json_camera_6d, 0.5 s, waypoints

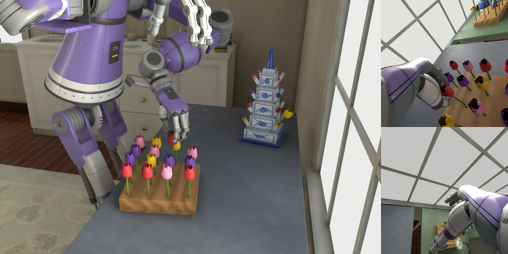R -21 -151 582, -1 92 40, 73 28 -62, 96, tips 15 -12 123, 21 106 124, 4 106 125, -13 107 122. L -50 26 1051, 4 93 35, -66 -24 71, 23, tips 15 -28 124, 24 -65 125, 6 -66 126, -10 -40 64. Base. Camera 622, 1 -92 -40
{"right": {"position": [-0.021, -0.151, 0.582], "rotation": [0.683, -0.287, 0.672, 0.730, 0.276, -0.625], "gripper": 0.096, "thumb": [0.015, -0.012, 0.123], "index": [0.021, 0.106, 0.124], "middle": [0.004, 0.106, 0.125], "ring": [-0.013, 0.107, 0.122]}, "left": {"position": [-0.050, 0.026, 1.051], "rotation": [-0.746, 0.263, -0.611, -0.664, -0.238, 0.709], "gripper": 0.023, "thumb": [0.015, -0.028, 0.124], "index": [0.024, -0.065, 0.125], "middle": [0.006, -0.066, 0.126], "ring": [-0.010, -0.040, 0.064]}, "base": [0.000, 0.000, 0.000]}

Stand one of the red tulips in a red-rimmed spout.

{"right": {"position": [-0.021, -0.151, 0.582], "rotation": [0.683, -0.287, 0.672, 0.730, 0.276, -0.625], "gripper": 0.096, "thumb": [0.015, -0.012, 0.123], "index": [0.021, 0.106, 0.124], "middle": [0.004, 0.106, 0.125], "ring": [-0.013, 0.107, 0.122]}, "left": {"position": [-0.042, 0.007, 1.047], "rotation": [-0.740, 0.266, -0.618, -0.672, -0.248, 0.698], "gripper": 0.019, "thumb": [0.016, -0.030, 0.123], "index": [0.023, -0.064, 0.125], "middle": [0.006, -0.066, 0.125], "ring": [-0.010, -0.040, 0.065]}, "base": [0.000, 0.000, 0.000]}
